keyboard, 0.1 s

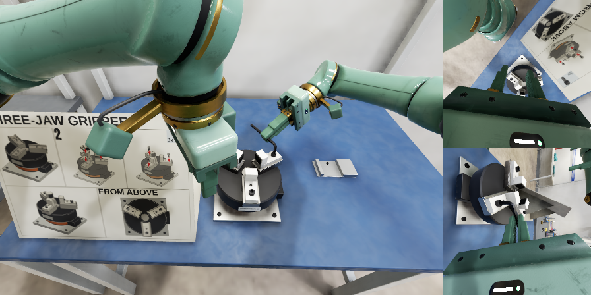R 113 351 366, -74 45 -50, -38 -89 -24, 5. L -29 251 174, 0 100 0, -48 0 88, 39. Base. Camera 511, 0 73 68, 100 0 0

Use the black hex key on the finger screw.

R> d3 r1 w1 e3 x5
